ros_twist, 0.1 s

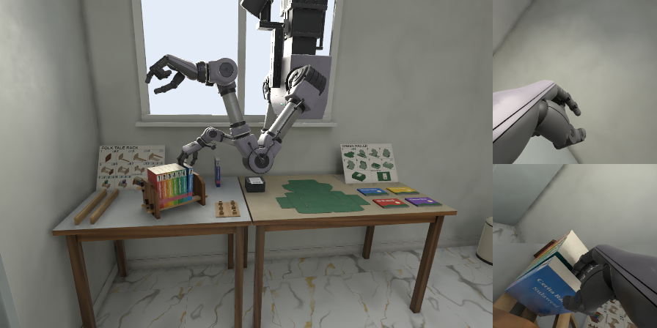R 518 -259 1015, 28 -14 -95, 86 48 18, 36, tips 15 21 125, 23 72 125, 5 73 125, -11 40 65, -27 38 58. L 578 315 1442, 78 11 -62, -63 11 -77, 12, tips 15 -27 124, 22 -65 125, 5 -43 74, -11 -40 66, -27 -38 59. Base. Camera 449 1181 1438, -18 -94 -28, -98 18 2

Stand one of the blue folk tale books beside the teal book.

right_twist: {linear: {x: 0.020, y: 0.007, z: 0.031}, angular: {x: 0.00, y: 0.00, z: 0.00}}
right_gripper: {position: 0.036}
right_thumb: {thumb_x: 0.000, thumb_y: 0.000, thumb_z: 0.000}
right_index: {index_x: 0.000, index_y: 0.000, index_z: 0.000}
right_middle: {middle_x: 0.000, middle_y: 0.000, middle_z: 0.000}
right_ring: {ring_x: 0.000, ring_y: 0.000, ring_z: 0.000}
right_little: {little_x: 0.000, little_y: 0.000, little_z: 0.000}
left_twist: {linear: {x: 0.000, y: 0.000, z: 0.000}, angular: {x: 0.00, y: 0.00, z: 0.00}}
left_gripper: {position: 0.013}
left_thumb: {thumb_x: 0.000, thumb_y: 0.000, thumb_z: 0.000}
left_index: {index_x: 0.000, index_y: 0.000, index_z: 0.000}
left_middle: {middle_x: 0.000, middle_y: 0.000, middle_z: 0.000}
left_ring: {ring_x: 0.000, ring_y: 0.000, ring_z: 0.000}
left_little: {little_x: 0.000, little_y: 0.000, little_z: 0.000}
cmd_vel: {linear: {x: 0.000, y: 0.000}, angular: {z: 0.00}}
